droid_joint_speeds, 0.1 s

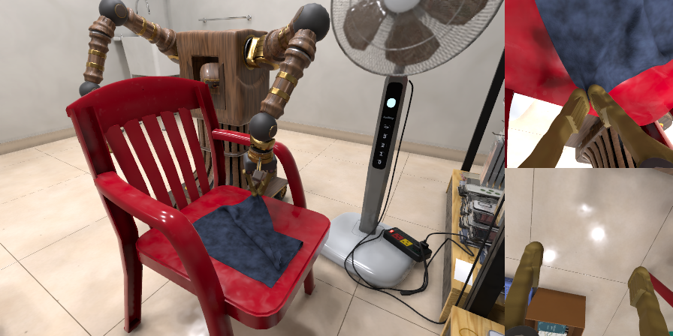R joints 121 1 1 96 -2 -24 2, 475 -239 452, 0 0 -100, 0 100 0, 100. L joints 121 49 9 96 -49 -39 -130, 390 416 422, -11 -14 -98, 69 -72 3, 2. Torso joints 18. Camera 987 797 826, -75 -50 -42, -56 83 0

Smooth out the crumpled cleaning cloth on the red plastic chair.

[0.00, 0.00, 0.00, 0.00, 0.00, 0.00, 0.00, 0.00, 0.25, -0.17, 0.01, 0.00, 0.20, -0.07, 0.41, 1.00, 0.000]
